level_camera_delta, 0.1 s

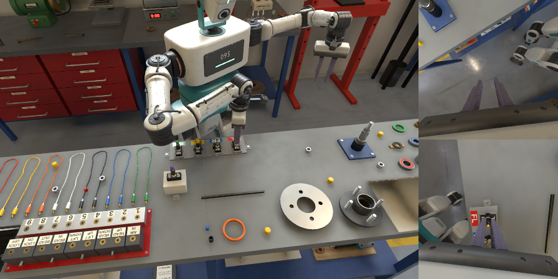R 91 737 694, 0 100 0, -12 0 -99, 13. L 495 655 986, 0 100 0, -97 0 25, 34. Base. Camera 797, -2 73 68, 100 3 0

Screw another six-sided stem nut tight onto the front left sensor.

R500500500500542500487 L500500500 B500500500
